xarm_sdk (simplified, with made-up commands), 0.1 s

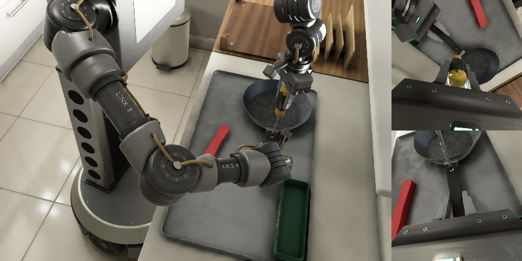R 534 -69 39, -14 72 -68, 98 20 0, 27. L 519 2 203, -1 1 -100, -68 73 2, 33. Base. Camera 588 -800 941, -24 61 -76, 90 43 6
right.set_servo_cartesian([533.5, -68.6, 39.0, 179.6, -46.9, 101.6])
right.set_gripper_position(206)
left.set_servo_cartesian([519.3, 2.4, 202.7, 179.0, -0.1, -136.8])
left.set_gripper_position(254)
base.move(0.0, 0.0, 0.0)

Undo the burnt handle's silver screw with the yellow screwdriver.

right.set_servo_cartesian([534.1, -68.3, 38.9, 179.6, -46.9, 101.6])
right.set_gripper_position(1)
left.set_servo_cartesian([519.0, 3.3, 200.3, 178.9, -0.1, -106.3])
left.set_gripper_position(177)
